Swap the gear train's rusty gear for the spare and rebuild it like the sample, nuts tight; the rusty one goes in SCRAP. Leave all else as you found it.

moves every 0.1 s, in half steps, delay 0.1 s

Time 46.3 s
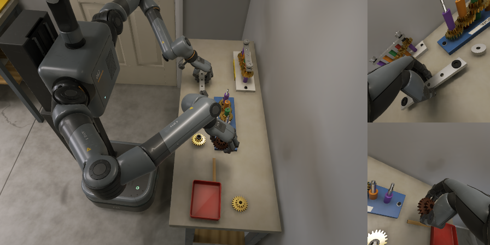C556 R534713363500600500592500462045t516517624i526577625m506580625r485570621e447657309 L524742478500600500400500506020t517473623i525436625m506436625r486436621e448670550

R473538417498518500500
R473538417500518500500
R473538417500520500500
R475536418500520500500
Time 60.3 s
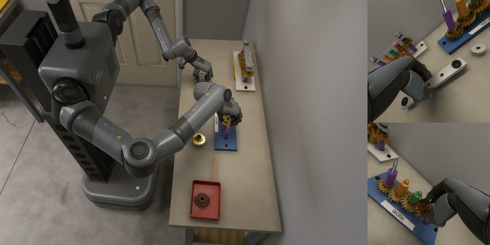C556 R546725404501600500600499509028t513524623i525567624m506570624r486564621e470666329 L524742478500600501400500506020t517473624i525436625m506436624r486436621e448670550

R500504498500484500500 Lm500508497r499502500
R500502498500482498500 Lr499502500
R500500498500498498500 Lr499502500
R500498500500520500500 Lr499503499
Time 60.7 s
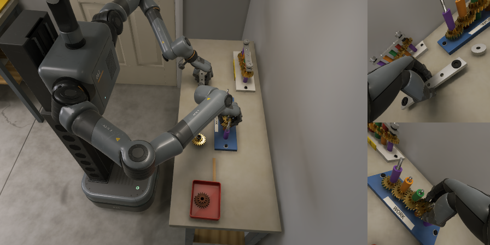C556 R546726404502600500598498517028t513524623i525567624m506570624r486564621e469667328 L524742478500600501400500506020t517473624i525436625m506436624r486435621e448670550

R502498500500532500500 Lr499503499
R502500500500534500500 Lr499503499
R502500500500516500500 Lr499502499
R502502498500496500500 Lr499502499
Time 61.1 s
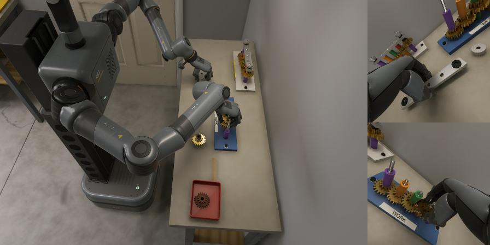C556 R546726404501600500600499498027t511524623i525566624m506570624r486564621e471667331 L524742478500600500400500506020t517473624i525436625m506436624r486436621e448670550

R500506498500486500500 Lr499502499
R500510498500488500500 Lr499502500
R500510498500490500500 Lr499502500
Lr499502500
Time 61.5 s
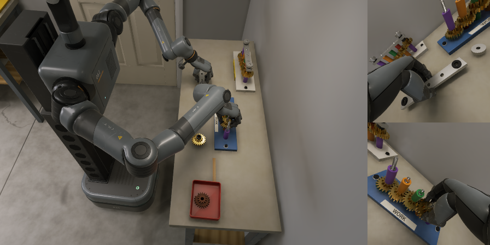C556 R546728404501600500600499507028t513524623i525567624m506570624r486564621e470668330 L524742478500600501400500506020t517473624i525436625m506436624r486435621e448670550

Lr499503499
R500506498500500500500 Lr499503499
Lr499503499
Rt507534488 Lr499502499
Rt506525492i499490497m500495498r500504501 Lr499502500
R500504498t505506499i500503500m500504500r499511501 Lr499502500
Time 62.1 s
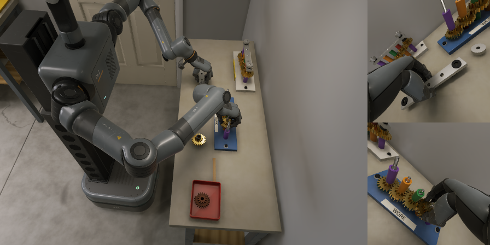C556 R546728404502600500600498508028t513524623i525567624m506569624r486564621e470668330 L524742478500600500400500506020t517473624i525436625m506436624r486436621e448670550

Rt504492500i501512501m500510500r499514500 Lr499502500
R500502500t503489500i501513501m500510501r499512500 Lr499503499
Rt503487500i501513500m500509500 Lr499503499
R500496500t501494500i501509500m500505500r500503500 Lt503473490r499503499
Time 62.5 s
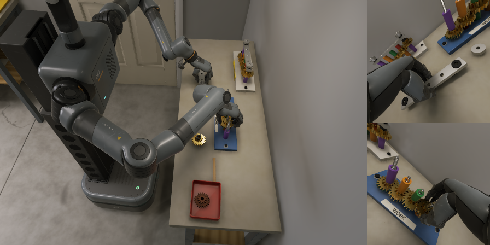C556 R546728404501600500600499508048t517515623i527579625m506579624r485579621e470668329 L524742478500600501400500506020t517473624i525436625m506436624r486436621e448670550

R500478500t500499500i500502500 Lr499502499
R500456500i500498500 Lr499502499
R498440502m500499500 Lr499502499
R496432502 Lr499502500
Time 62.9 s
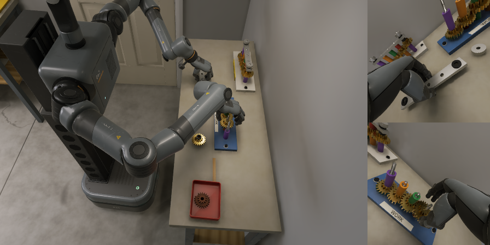C556 R546719404501600500600499508051t517513623i527581624m506582624r484580621e470664329 L524742478500600501400500506020t517473623i525436625m506436624r486435621e448670550

R488432503500502500500m500498500 Lr499502500
R473436508500504500500 Lr499502500
R444462515500508502500 Lr499503499
R420492519500512502500 Lr499503499
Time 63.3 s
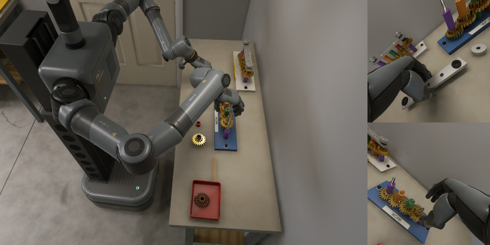C556 R540707406501600500600499505050t517513623i527580624m506580624r484580621e469658328 L524742478500600501400500506020t517473623i525436625m506436624r486435621e448670550

R414520523500512502500 Li499516495r499503499
R420540521500512502500 Li499516495r499502499
R440562515500508502500 Li499516494r499502499
R461578511500504502500 Li499517494r499502499
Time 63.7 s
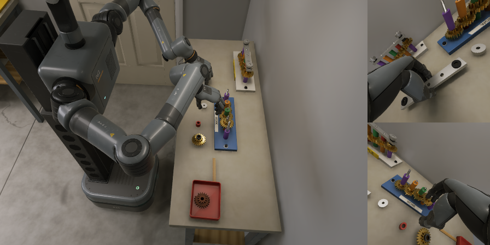C556 R524713410501600500600499497050t517513623i527580624m506580624r484580621e468658327 L524742478500600500400500506020t517472623i525436625m506436625r486435621e448670550

R471584508500504502500 Li499517494r498502500
R475582506500504500500e503542506 Li499516494r498502500
R480568504e501540508 Li499516494r498502500
R484550505500502500500 Li499516494r499503499
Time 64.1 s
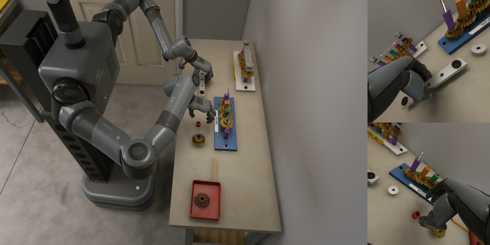C556 R518732412500600500600500494050t517513623i527580624m506580624r484580621e469668328 L524742478500600501400500506020t517473623i525436625m506436625r486435621e448670550

R490528501 Li499516494r499503499
Li499516494r499503499
Li499516494r499502500
Li499516494r499502500
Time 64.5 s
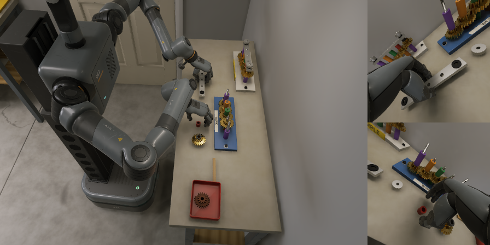C556 R517736412500600500600500493050t517513623i527580624m506580624r484580621e469670329 L524742478500600501400500506020t517473623i525436625m506436625r486435621e448670550

R500502500t500503500i500497500m500498500r500497500 Li499516494r499502499
R502516500t500505500i500495500m500496500r500495500 Lr499503499
R502530500498500500500m500496500 Lr499503499
R502534498t500504500i500496500m500496500r500495500 Lr498502500
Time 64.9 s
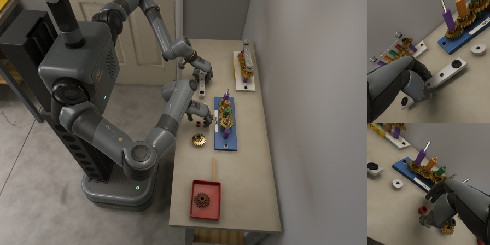C556 R517739412500600499600500493043t517517623i526576624m506577624r485576621e469671329 L524742478500600501400500506020t517473623i525436625m506436625r486435621e448670550

R502530498t500504500i500496500m500496500r500495500 Lr498502500
R500520500i500496500m500496500r500495500 Lr499502499
Rt500504500i500496500m500496500r500495500 Li499516495r499503499
Rt500504500i500496500m500496500r500495500 Li499516495r499503499
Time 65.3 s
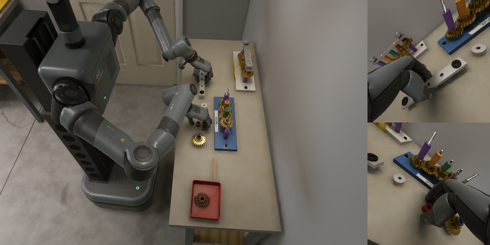C556 R517744412500600499600500493034t517521623i526572624m506572624r485570621e470673330 L524742478500600501400500506020t517473623i525436625m506436625r486435621e448670550

Rt500504500i500496500m500496500r500495500 Lr498502500
Rt500504500i500496500m500496500r500495500 Li499517494m500509496r498502500
Rt500504500i500496500m500496500r500495500 Lt503473491i499517494r498502499
Rt500504500i500496500m500496500r500495500 Li499517494r499503499
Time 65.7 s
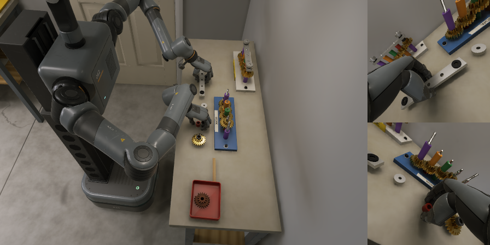C556 R517744412500600499600500493025t517526624i525567624m506567624r486564621e470673330 L524742478500600501400500506020t517472623i525436625m506436624r486435621e448670550

Rt500504500i500496500m500496500r500495500 Li499517494r499503499
Rt500504500i500496500m500496500r500495500 Li499517494r498502500
Rt500504500i500496500m500496500 Li499516494r498502500
Rt500504500i500496500m500496500 Li499516494r498502500
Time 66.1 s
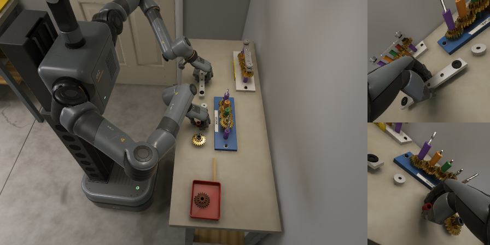C556 R517743412500600499600500493017t517529624i525563625m506563624r486558621e470673330 L524742478500600501400500506020t516473624i525436625m506436624r486435621e448670550

Rt500501500i500499500m500501500 Li499516494r498503499
Rt500508498i500497499m500499499 Lr499503499
Rt501515495i500494497m500497498 Lr498503499
R500496498t501516495i499492497 Lt503472490i499516494r498502500
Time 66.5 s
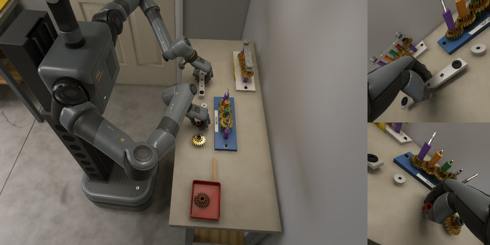C556 R517743412500600499600500493014t517531623i525562624m506563624r486558621e470673330 L524742478500600501400500506020t516473624i525437625m506436624r486436621e448670550

R502472498t502511497i500494498 Li499516494m500508497r498502500
R504444498i499493498m500495498r500499500 Li499516494r498502500
R516420497500498500500 Li499516495r499503499
R531406495500496500500t502511497 Li499516495r499503499
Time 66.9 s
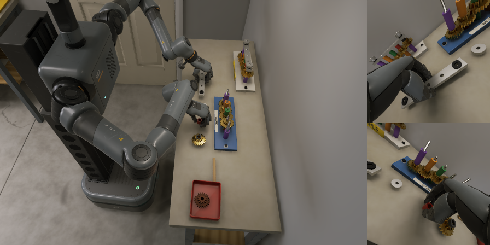C556 R519733411500600499600500494014t517532623i525562624m506563624r487557621e469668329 L524742478500600501400500506020t516473624i525437625m506436624r486435621e448670550

R537402491500494500500 Li499516495r499503499
R543404488500494500500 Li499516494r498503499
R553412487500492500500 Li499516494r498503499
R568426484500490502500 Lt504473490i499516494r498503499
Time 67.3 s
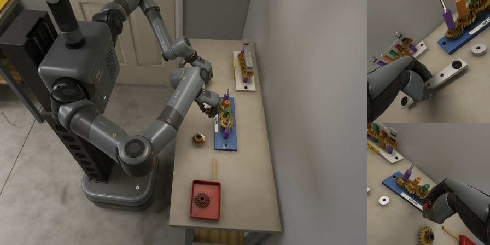C556 R529712409500600499600500499014t517532623i525562624m506563624r487557621e469658327 L524742478500600501400500506020t516473624i525437625m506436624r486435621e448670550

R582458479500488502500 Li499516494r498502499
R588492476500486500500 Lt504472490i499516494r498502499
R566524482500490500500t502512497i499492498 Li499516494r498502500
R533542489t502514496i499491498m500494499 Li499516494r498502500
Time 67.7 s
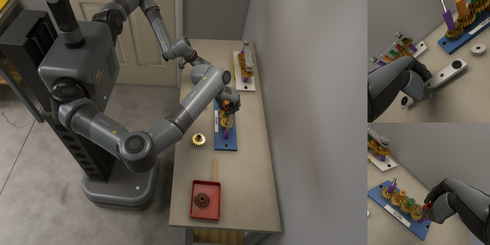C556 R546709404499600499600501508014t517532623i525562624m506563624r487557621e471659330 L524742478500600501400500506020t516473623i525436625m506436624r486435621e448670550

R508530497500498498500t502515495i499490497m500494498 Li499516494r498502500
R500510498t502516495m500493498 Li499516494r498503499
Li499516494r498503499
Li499516494r498503499
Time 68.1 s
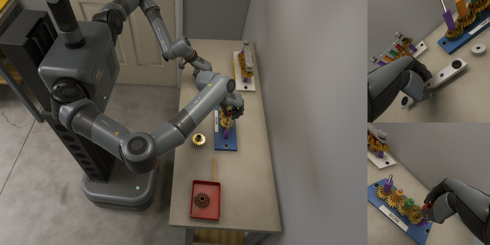C556 R547713404499600499600501509013t517532623i525561625m506563625r487557621e471660330 L524742478500600501400500506020t516473623i525436625m506436624r486435621e448670550

R500502500 Li499516494r498502500
R498506502 Li499516494r498502500
R498508502502500500500 Li499516494r498502500
R498510500 Lr498503499
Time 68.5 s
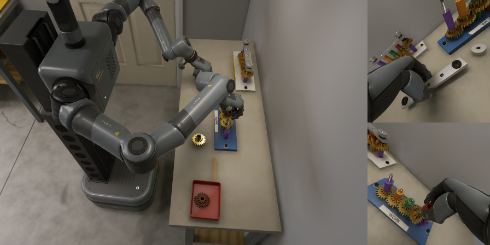C556 R547714404499600499600501509013t517532623i525561625m506563625r487557621e471661330 L524742478500600501400500506020t516473623i525436625m506436624r486435621e448670550

R498510498 Lr498503499
R498510500 Lr498503499
R498510500500500496500 Lr498502499
R494510499501500488500 Lr498502499
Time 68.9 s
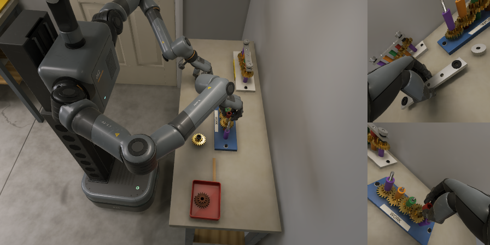C556 R547716404500600500600500508013t517532623i525561625m506563625r487557621e470662329 L524742478500600501400500506020t516473623i525436625m506436624r486435621e448670550

R492510499502500482500 Lr498502499
R492510499501500486500 Lr498502500
R496510500 Lr498502500
R502508500 Lr498502500
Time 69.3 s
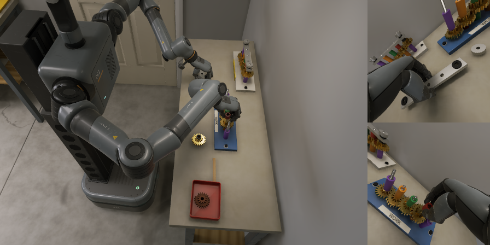C556 R546718404510600500599490508013t517532623i525561625m506563625r487557621e468663327 L524742478500600501400500506020t516473623i525436625m506436624r486435621e448670550

R504506500 Lr498503499
R504504500 Lr498503499
R504500500 Lt504473491r498503499
R504500500500500504500 Lr498502500
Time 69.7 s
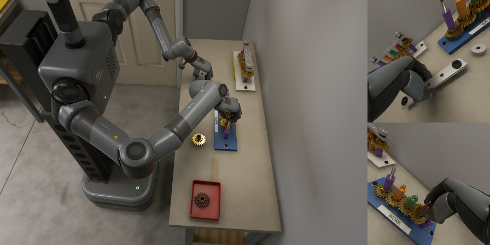C556 R546719404509600500599491508013t517532623i525561624m506562625r487557621e469663327 L524742478500600501400500506020t516473623i525436625m506436624r486435621e448670550

R504502500499500512500 Li499516494r498502500
R502504500499500514500 Li499516494r498502500
R500506500499500510500 Li499516494r498503499
R500506500499500506500 Li499516494r498503499
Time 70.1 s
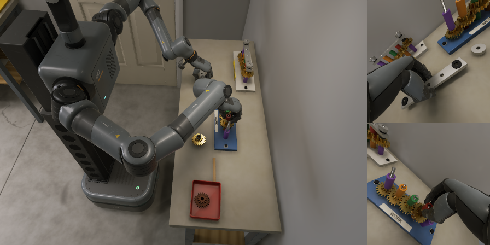C556 R547720404501600500600499508013t517532623i525561624m506562625r487557621e470664329 L524742478500600501400500506020t516473624i525436625m506436624r486435621e448670550

R498508500t504516495m500493497 Li499516494r498503499
R498510500 Lt504472490i499516494r498502500
R500512500 Li499516494r498502500
R500512500 Li499516494r498502500
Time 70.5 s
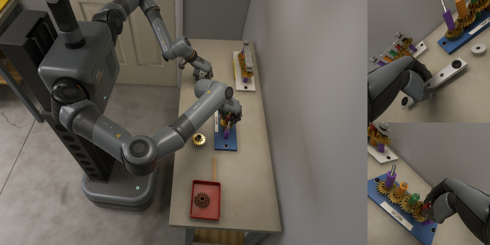C556 R547722404500600500600500508013t518532623i525561624m506562624r487557621e471664330 L524742478500600501400500506020t517473624i525436625m506436624r486435621e448670550

R498512500 Lr498503499
R498508500 Lr499503499
Lr499503499
Lr498502499
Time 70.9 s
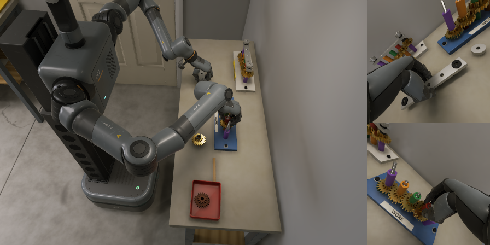C556 R547724404500600500600500508013t518532623i525561624m506562624r487557621e470665330 L524742478500600501400500506020t517473624i525436625m506436624r486436621e448670550

Lr498502499
Lr498502499
Rt501508498i500495499m500497499 Lr498502500
Rt500499500i500499500m500499500 Lr498502500
R500502500i500501500m500501500r500501500 Lr498502500
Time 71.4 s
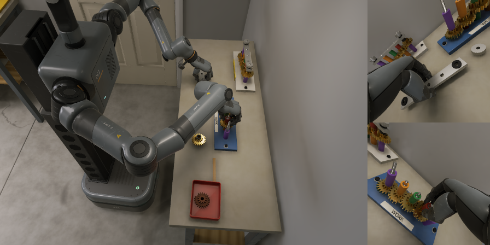C556 R547724404500600500600500508014t518532623i525562625m506562624r487557621e470665330 L524742478500600501400500506020t517473624i525436625m506436624r486435621e448670550

R500500500t500499500i500502500m500502500r500502500 Li499516495r498502499
Rt500499500i500503500m500503500r500503500 Li499516495r498503499
R498498500t500498500i500503500m500503500r500504500 Lr498502499
R498484500t500491500i501508500m500509500r499511500 Li499517494r498502500
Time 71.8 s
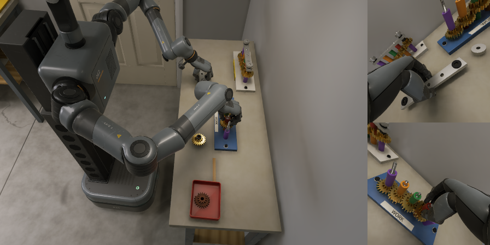C556 R547724404500600500600500508018t518530624i525564625m506565624r486559621e471665330 L524742478500600501400500506020t517473623i525436625m506436624r486435621e448670550

R500460500t500486500i501513500m500513500r499516500 Li499517494r498502500
R498438500t499483500i502517500m500517500r498520500 Li499517494r498502500
R492426497t499482500i502518500m500518500r498521500 Li499517494r498502499
R471438487500504500500t499482500i502518500m500518500r498520500 Li499517494r498503499
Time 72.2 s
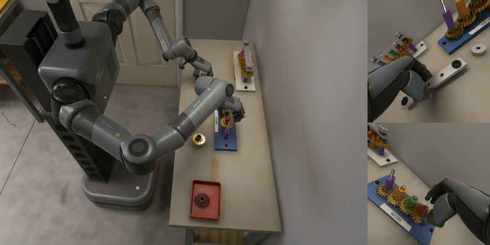C556 R546714404500600500600500508048t517515624i526579625m506580625r485577621e470660329 L524742478500600501400500506020t517473623i525436625m506436624r486435621e448670550

R436464470500510500500t500485500i501514500m500514500r499516500 Li499517494r498502499
R413494458500514500500e452490448 Li499517494r498502500
R410516456500514502500e448498447 Li499517494r498502500
R421540463500510502500e456508458 Li499517494r498502500
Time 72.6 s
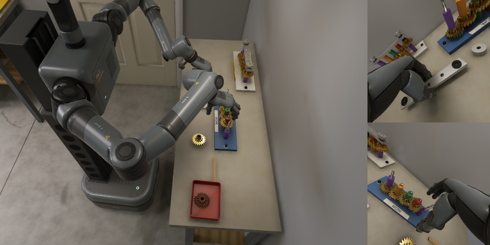C556 R532708398501600500600499501082t517498624i528596625m506596625r483596621e461657319 L524742478500600500400500506020t517473623i525436625m506436624r486435621e448670550

R442568475500508502500 Li499517494r498502499
R457588482500506502500 Li499517494r498503499
R469592487500504500500 Li499517494r498502499
R477584488500504500500 Li499517494r498502500
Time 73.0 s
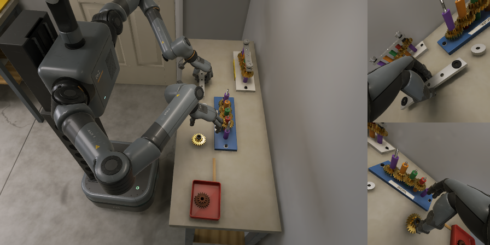C556 R520723392500600500600500495083t517497624i528596625m506597625r483597621e455662314 L524742478500600500400500506020t517473623i525436625m506436624r486435621e448670550

R483566492 Li499517494r498501500
R486544495 Li499517494r498502500
Li499517494r498502499
Li499517494r498502499
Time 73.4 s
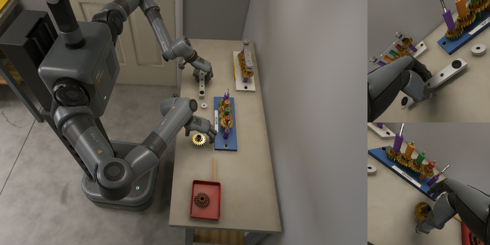C556 R516736391500600500600500494083t517497624i528596625m506597625r483597621e454666314 L524742478500600501400500506020t517473623i525436625m506436624r486435621e448670550

Li499517494r498502500
Li499517494r498501500
R500500500 Li499517494r498502500
R500502498t500502500i500498500m500497500r500498500 Li499517494r498502499
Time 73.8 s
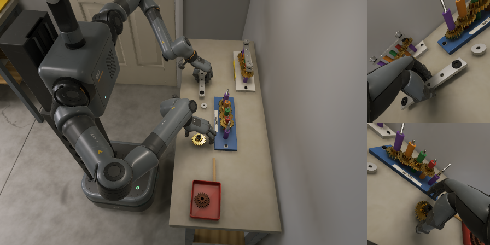C556 R517736391500600500600500494083t517497624i528596625m506597625r483597621e454666314 L524742478500600501400500506020t517473623i525436625m506436624r486435621e448670550

R501514494498502498500t500507500i499493500m500492500r501493500 Li499517494r498502499
R501524488t500511500i499489500m500488500r501489500 Li499517494r498502500
R501528492t500510500i499489500m500488500r501489500 Li499517494r498501500
R500528496t500510500i499489500m500488500r501489500 Li499517494r498502500
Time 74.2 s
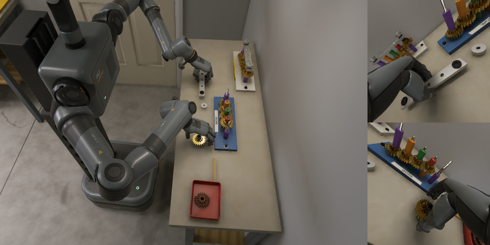C556 R517739389501600499600499493066t517505624i527587625m506587625r484588621e454668313 L524742478500600501400500506020t517473623i525436625m506436624r486435621e448670550

R500518500t500510500i499489500m500488500r501488500 Li499517494r498502499
Rt500499500i499489500m500488500r501488500 Li499517494r498502499
Rt501509499i500496499m500499499r500497500 Li499517494r498502500
Rt502524497i499491498m500498498 Li499517494r498501500
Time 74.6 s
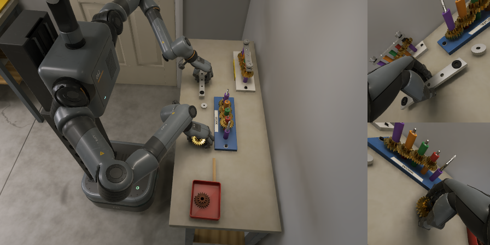C556 R517742389501600499600499493054t516507624i526578625m506576625r485574621e454669314 L524742478500600501400500506020t517473623i525436625m506436624r486435621e448670550

R498500500t503537493i499488497m500498498 Li499517494r498502500
Rt503533494i499485497m500494498 Li499517494r498502499
Rt504532493i498477496m500487498r500497500 Li499517494r498502499
Rt504530493r500495500 Li499517494r498502500
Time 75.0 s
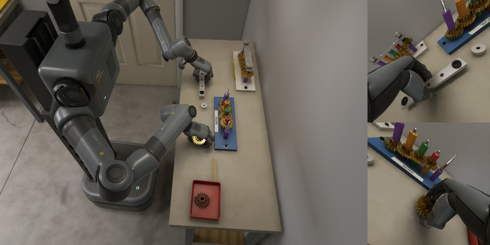C556 R517743389501600499600499493050t516515623i527582624m506580624r485577621e454669314 L524742478500600501400500506020t517473623i525436625m506436624r486435621e448670550

Li499517494r498501500
Rt504532493 Li499517494r498502500
Li499517494r498502499
Li499517494r498502499
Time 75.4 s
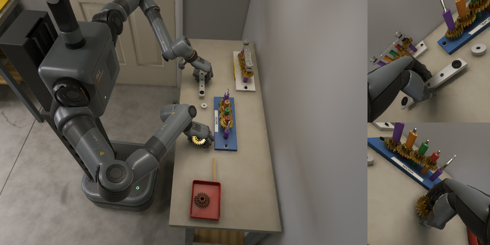C556 R517743389501600499600499493049t516513624i527580625m506578625r485572621e454669314 L524742478500600501400500506020t517473623i525436625m506436624r486435621e448670550

Li499517494r498502500
Li499517494r498501500
R500496500 Li499517494r498502500
R500474500 Lt503473491i499517494r498502499
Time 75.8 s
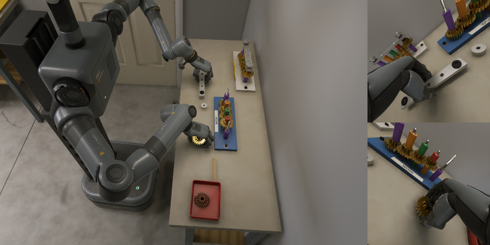C556 R517742389501600499600499493049t516513624i527580625m506578625r485572621e454669314 L524742478500600501400500506020t517473623i525436625m506436624r486435621e448670550

R504448500t505533492i498479496 Li499517494r498502499
R514424503 Li499517494r498502500
R526410504 Li499517494r498501500
R534406503 Li499517494r498502500
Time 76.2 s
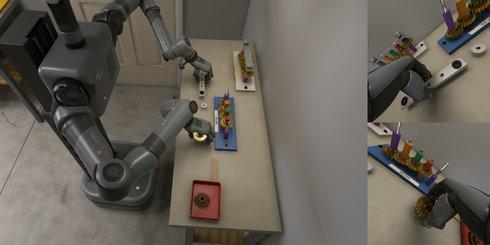C556 R519730389501600499600499493049t516513624i527580625m506578625r485572621e454663313 L524742478500600501400500506020t516473624i525436625m506436624r486435621e448670550

R540408504 Li499517494r498503499
R552416507 Li499517494r498502499
R564428508 Li499517494r498502499
R578454507500500502500 Li499517494r498502500
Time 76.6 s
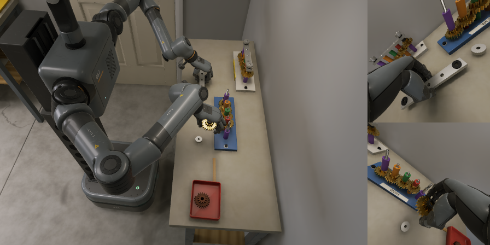C556 R529711390501600499600499493049t516513624i527580625m506578625r485572621e459657317 L524742478500600501400500506020t516473624i525436625m506436624r486435621e448670550

R586482508 Li499517494r498501500
R568506506 Li499517494r498501500
R540520504 Li499517494r498502500
R516516499 Li499517494r498502500
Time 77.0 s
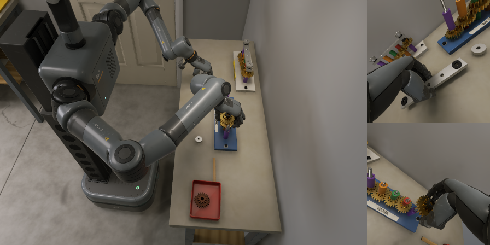C556 R545709392499600499600501493049t516513624i527580625m506578625r485572621e466659324 L525742478500600501400500506020t516473624i525436625m506436624r486435621e448670550

Rt506532492 Li499517494r498502499
Li499517494r498503499
Li499517494r498503499
Li499517494r498502500
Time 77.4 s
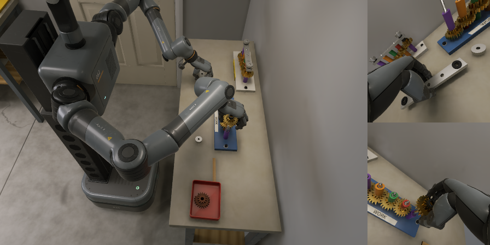C556 R546710391500600499600500493049t518513624i527580625m506578625r485572621e466659324 L524742478500600501400500506020t516473624i525436625m506436624r486435621e448670550

R498502502 Li499517494r498502500
R496506502502498500500t503533492 Li499517494r498502500
R496510502 Li499517494r498502499
R498510500 Li499517494r498503499
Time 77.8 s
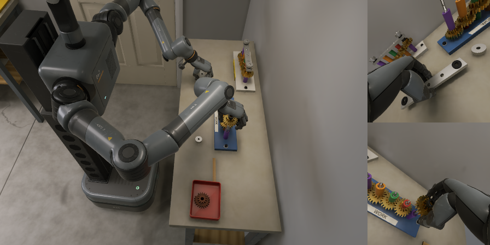C556 R546712392500600500600500494049t518513624i527580625m506577625r485572621e466660324 L524742478500600501400500506020t516473624i525436625m506436624r486435621e448670550

R500510500 Li499517494r498502499
R500508500500500498500 Li499517494r498502500
R498508502 Li499517494r498502500
R496508500500500498500 Li499517494r498502500
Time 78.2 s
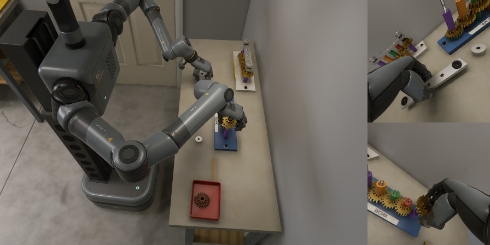C556 R546714392500600500600500494049t518513624i527580625m506578625r485572621e466661324 L524742478500600501400500506020t516473624i525436625m506436624r486435621e448670550

R496510500498500496500t502533492m500489497 Li499517494r498502499
R498510500 Li499517494r498503499
R498510502500500498500 Lt504473491i499517494r498502499
R498510500500500496500 Li499517494r498502500
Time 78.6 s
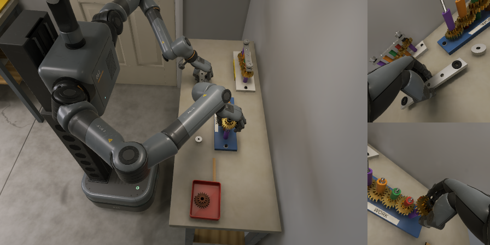C556 R546717392502600499600498494049t516513623i527580625m506578625r485572621e465662323 L524742478500600501400500506020t516473624i525436625m506436624r486435621e448670550

R498510500 Lt504473490i499517494r498502500
R498508500500500498500 Li499517494r498501500
R498508500500500496500 Li499517494r498502500
R498508500 Li499517494r498502499
